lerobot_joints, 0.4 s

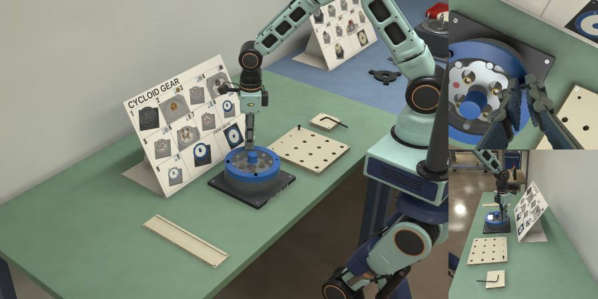R joints -22 32 9 107 -6 42 -7, 448 228 83, 0 0 -100, 65 -76 -1, 9. Torso joints 375. Base. Camera -506 1442 1064, 55 -63 -55, -76 -65 0
{"j1.pos": -21.6, "j2.pos": 32.1, "j3.pos": 8.6, "j4.pos": 106.5, "j5.pos": -6.3, "j6.pos": 42.0, "j7.pos": -7.1, "grip.pos": 6, "t1.pos": 375.2, "forward.pos": 0.0, "left.pos": 0.0, "turn_left.pos": 0.0}

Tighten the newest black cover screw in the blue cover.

{"j1.pos": -32.5, "j2.pos": 31.8, "j3.pos": -5.0, "j4.pos": 106.8, "j5.pos": 4.2, "j6.pos": 41.8, "j7.pos": 39.9, "grip.pos": 0, "t1.pos": 375.2, "forward.pos": 0.0, "left.pos": 0.0, "turn_left.pos": 0.0}
